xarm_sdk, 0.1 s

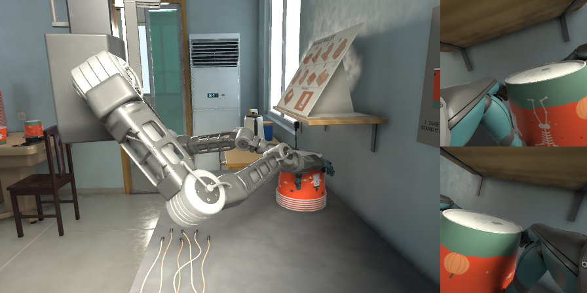R 672 -78 116, 41 38 -83, 90 0 44, 96, tips 15 -12 122, 20 99 126, 4 106 125, -13 107 122. L 673 68 112, 40 -38 -84, -90 2 -44, 96, tips 15 12 122, 21 -99 126, 4 -106 125, -13 -107 122. Base. Camera 122 -954 453, 24 95 -21, 97 -25 -2
right.set_servo_cartesian([671.6, -78.0, 115.7, 151.8, -19.5, 100.4])
right.set_gripper_position(850)
right.move_thumb(14.8, -11.5, 122.1)
right.move_index(20.4, 99.4, 125.8)
right.move_middle(4.0, 106.3, 125.3)
right.move_ring(-12.5, 106.7, 121.6)
left.set_servo_cartesian([673.3, 67.8, 111.6, -152.2, -19.2, -101.1])
left.set_gripper_position(850)
left.move_thumb(15.3, 12.0, 122.4)
left.move_index(21.1, -99.0, 126.2)
left.move_middle(4.0, -106.2, 125.3)
left.move_ring(-12.6, -106.9, 121.5)
base.move(0.0, 0.0, 0.0)

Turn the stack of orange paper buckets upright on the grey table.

right.set_servo_cartesian([669.7, -73.3, 114.8, 151.5, -19.7, 100.8])
right.set_gripper_position(751)
right.move_thumb(18.2, -8.7, 122.8)
right.move_index(22.5, 91.1, 127.5)
right.move_ring(-12.6, 106.7, 121.6)
left.set_servo_cartesian([671.4, 64.4, 111.0, -152.0, -19.3, -101.4])
left.set_gripper_position(750)
left.move_thumb(18.3, 7.7, 123.4)
left.move_index(23.2, -93.6, 127.2)
base.move(-1.4, 1.2, 1.1)
